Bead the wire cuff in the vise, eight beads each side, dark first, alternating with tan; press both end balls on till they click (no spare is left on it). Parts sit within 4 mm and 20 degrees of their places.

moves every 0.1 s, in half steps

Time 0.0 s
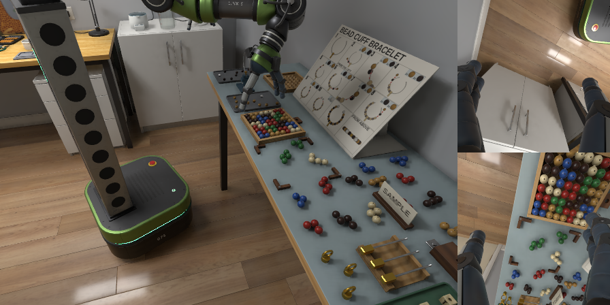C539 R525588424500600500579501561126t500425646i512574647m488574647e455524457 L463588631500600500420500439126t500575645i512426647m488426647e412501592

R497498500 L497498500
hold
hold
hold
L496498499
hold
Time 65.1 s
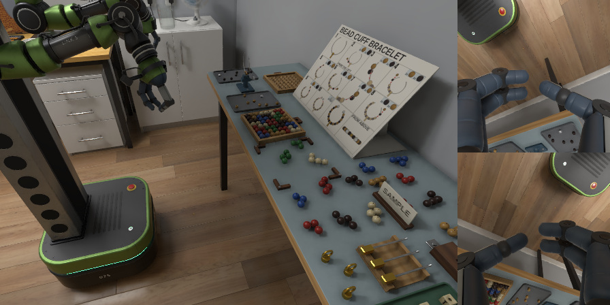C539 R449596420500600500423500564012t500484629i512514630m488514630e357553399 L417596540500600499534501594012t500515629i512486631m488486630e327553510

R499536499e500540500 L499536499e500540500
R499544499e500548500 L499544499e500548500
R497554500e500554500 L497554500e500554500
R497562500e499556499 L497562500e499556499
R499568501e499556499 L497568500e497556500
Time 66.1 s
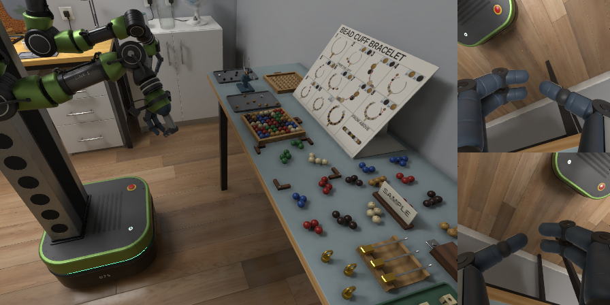C539 R449618420500600500423500564012t500484629i512514630m488514630e357573399 L417619540500600499534501594012t500515629i512486631m488486630e327573510

R499554501e500556500 L499554499e500556500
R499554501e500556500 L497554500e500556500
R499552499e500556500 L497552500e500556500
R499556499e500556500 L497556500e500556500
R499554499e500556500 L500554500e500556500
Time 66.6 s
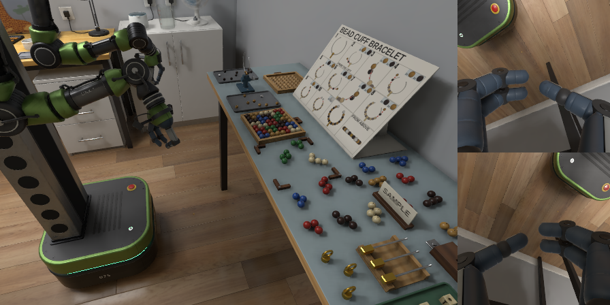C539 R449630420500600500423500564012t500484629i512514630m488514630e357585399 L417630540500600499534501594012t500515629i512486631m488486630e327585510

R499554499e500556500 L500554500e500556500
R499556499e500556500 L500556500e500556500
R500556500e500556500 L499556499e500556500
R499554501e500556500 L499554499e500556500
R499552501e500556500 L497552500e500556500
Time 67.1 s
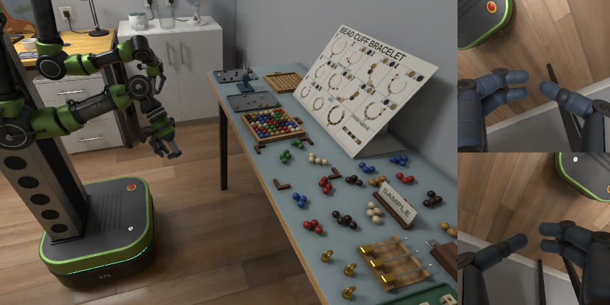C539 R449641420500600500423500564012t500484629i512514630m488514630e357596399 L417641540500600499534501594012t500515629i512486631m488486630e327596510

R497554500e500556500 L499554501e500556500
R499554499e500556500 L499554501e500556500
R499556499e500556500 L499556499e500556500
R500556500e500556500 L499556499e500556500
R500554500e500556500 L499554499e500556500
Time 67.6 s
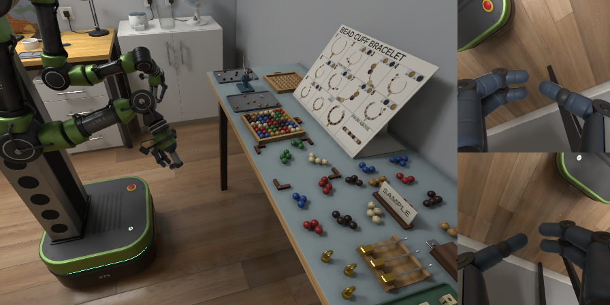C539 R449652420500600500423500564012t500484629i512514630m488514630e357607399 L417652540500600499534501594012t500515629i512486631m488486630e327607510

R500554500e500556500 L500554500e500556500
R499552499e500556500 L500552500e500556500
R497556500e500556500 L500556500e500556500
R497554500e500556500 L497554500e500556500
R499554501e500556500 L497554500e500556500
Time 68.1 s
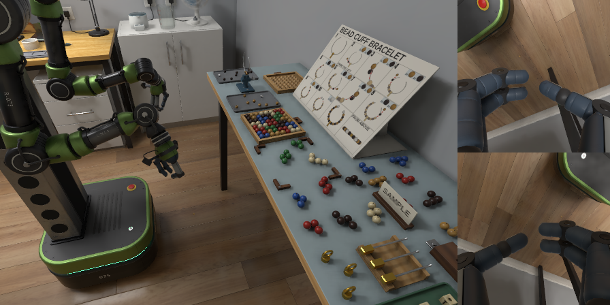C539 R449664420500600500423500564012t500484629i512514630m488514630e357619399 L417664540500600499534501594012t500515629i512486631m488486630e327619510

R500554500e500556500 L497554500e500556500
R500556500e500556500 L500556500e500556500
R499556499e500556500 L500556500e500556500
R499554499e500556500 L500554500e500556500
R499550499e500556500 L499550499e500556500
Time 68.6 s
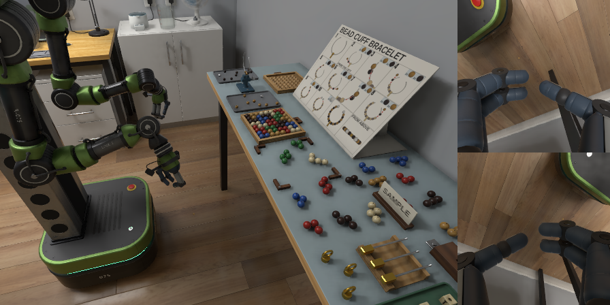C539 R449675420500600500423500564012t500484629i512514630m488514630e357630399 L417675540500600499534501594012t500515629i512486631m488486630e327630510

R500544500e501556501 L499542499e501556501
R500534500e501548501 L499534499e501548501
R499524501e501534501 L500524500e503534500
R499514501 L500516500
hold
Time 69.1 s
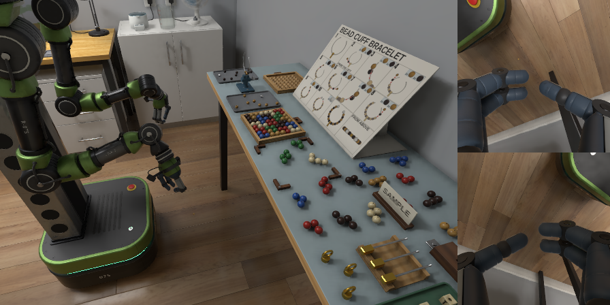C539 R449681420500600500423500564012t500484629i512514630m488514630e357639399 L417681540500600499534501594012t500515629i512486631m488486630e327639510

hold
R499502499
hold
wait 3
R500504500 L499504501
R500510500e500512500 L499510501e500512500
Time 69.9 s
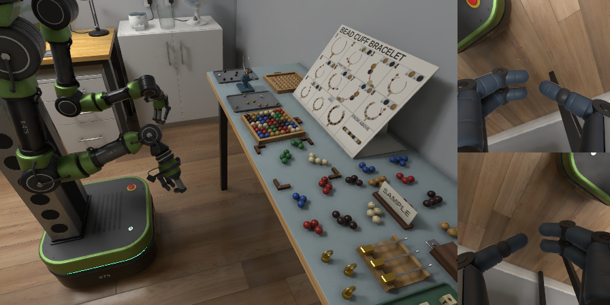C539 R449681420500600500423500564012t500484629i512514630m488514630e357639399 L417681540500600499534501594012t500515629i512486631m488486630e327639510

R500520500e500522500 L497520500e500522500
R500530500e500534500 L499530499e500534500
R500538500e500542500 L499538499e500542500
R499548499e500548500 L500548500e500548500
R497556500e499552499 L500556500e500552500
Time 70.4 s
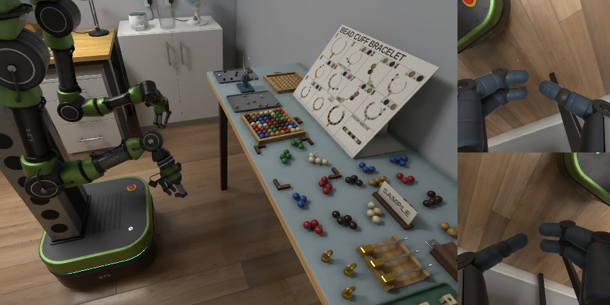C539 R449688420500600500423500564012t500484629i512514630m488514630e357645399 L417689540500600499534501594012t500515629i512486631m488486630e327645510

R497564500e499554499 L500564500e499554499
R499564501e499554499 L500564500e499554499
R500560500e500554500 L499560499e499554499
R500554500e500554500 L499554499e500554500
R499552499e500554500 L499552499e500554500
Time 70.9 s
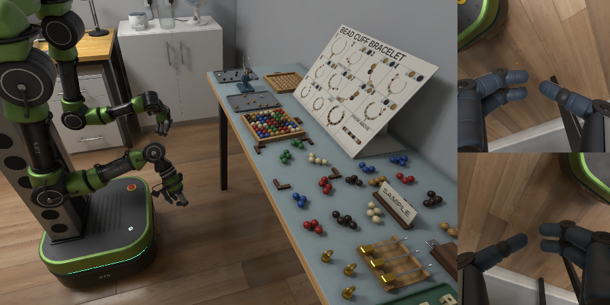C539 R449701420500600500423500564012t500484629i512514630m488514630e357656399 L417701540500600499534501594012t500515629i512486631m488486630e327656510

R499552499e500554500 L500552500e500554500
R499554499e500554500 L500554500e500554500
R500554500e500554500 L500554500e500554500
R500552500e500554500 L499552501e500554500
R500554500e500554500 L499554501e500554500
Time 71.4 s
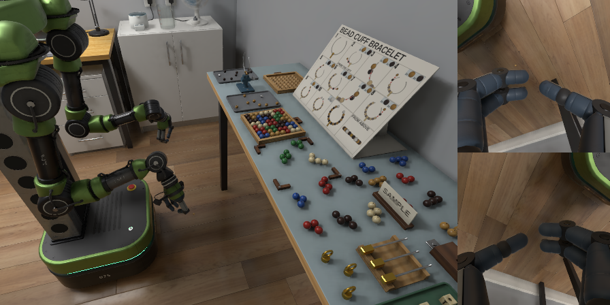C539 R449712420500600500423500564012t500484629i512514630m488514630e357667399 L417712540500600499534500594012t500515629i512486631m488486630e327667510

R500554500e500554500 L499554501e500554500
R500554500e500554500 L499554499e500554500
R499552501e500554500 L499552499e500554500
R499550501e500554500 L499550499e500554500
R497550500e500554500 L500550500e500554500
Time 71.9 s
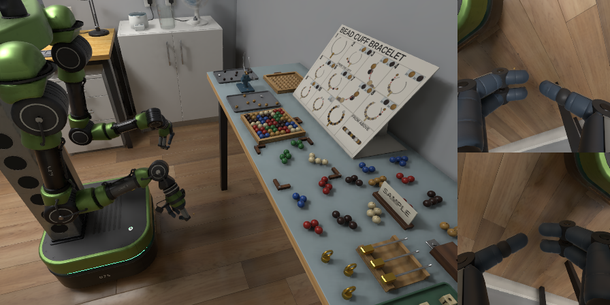C539 R449723420500600500423500564012t500484629i512514630m488514630e357678399 L417723540500600499534501594012t500515629i512486631m488486630e327678510

R499554499e500554500 L500554500e500554500
R499556499e500554500 L500556500e500554500
R500554500e500554500 L500554500e500554500
R500552500e500554500 L500552500e500554500
R500550500e500554500 L500550500e500554500
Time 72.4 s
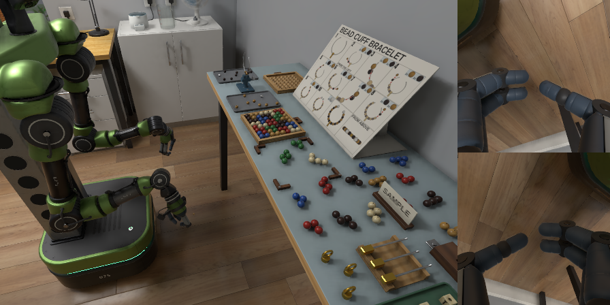C539 R449734420500600500423500564012t500484629i512514630m488514630e357689399 L417734540500600499534501594012t500515629i512486631m488486630e327689510

R500554500e500554500 L500554500e500554500
R500552500e500554500 L499552499e500554500
R500554500e500554500 L499554499e500554500
R500554500e500554500 L499554499e500554500
R499554499e500554500 L499554501e500554500
